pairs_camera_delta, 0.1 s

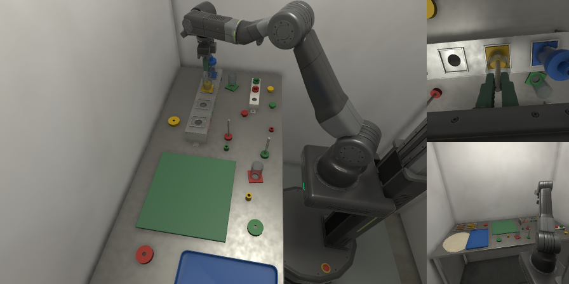R -31 -334 1067, 2 62 79, 16 -78 61, 11. Base. Camera 824, -2 -62 -78

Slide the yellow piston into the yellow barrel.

position x=+0 y=+0 z=+0 rotation rx=-0.2 ry=+0.1 rz=+0.0 grip=+11 | base forward=+0 left=+0 turn_left=+0.0
